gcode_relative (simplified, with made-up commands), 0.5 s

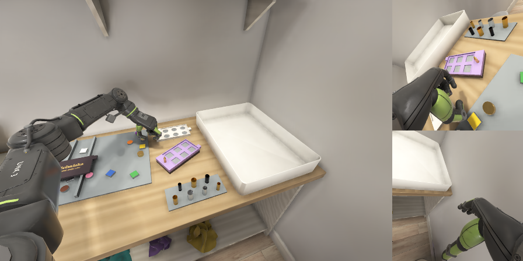R 379 -303 242, 0 0 -100, 100 0 0, 96, tips 15 -12 123, 21 106 124, 4 106 125, -13 107 122, -28 104 102. L 526 439 71, 1 1 -100, -32 95 1, 17, tips 16 -24 106, 17 -69 107, 6 -44 73, -10 -40 65, -21 -39 59. Base. Camera 101 34 545, 73 31 -61, 39 -92 0

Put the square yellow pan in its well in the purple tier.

T2 G91 G1 X-1.7 Y49.8 Z-39.1 A-0.4 B1.0 C17.2 S22.1
